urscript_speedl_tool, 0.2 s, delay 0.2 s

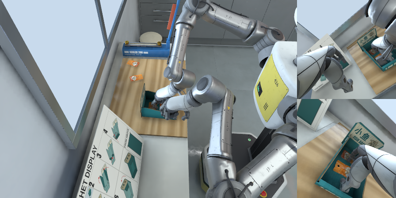R 55 902 703, 8 100 -1, -99 8 13, 40, tips 13 11 129, 16 89 130, 7 47 80, -11 44 71. L 87 738 527, 0 100 0, 99 0 -15, 40, tips 13 -12 129, 16 -89 130, 7 -47 80, -11 -43 72. Base. Camera 932, -2 76 65, 100 3 0

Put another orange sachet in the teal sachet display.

speedl(in_tool([-0.001, 0.011, -0.011, 0.00, 0.00, 0.00]), a=5) # right
rq_move(158) # right
set_thumb([0.000, 0.000, 0.000]) # right
set_index([0.000, 0.000, 0.000]) # right
set_middle([0.000, 0.000, 0.000]) # right
set_ring([0.000, 0.000, 0.000]) # right
speedl(in_tool([0.000, 0.000, 0.000, 0.00, 0.00, 0.00]), a=5) # left
rq_move(157) # left
set_thumb([0.000, 0.000, 0.000]) # left
set_index([0.000, 0.000, 0.000]) # left
set_middle([0.000, 0.000, 0.000]) # left
set_ring([0.000, 0.000, 0.000]) # left
set_base([0.000, 0.000, 0.00])
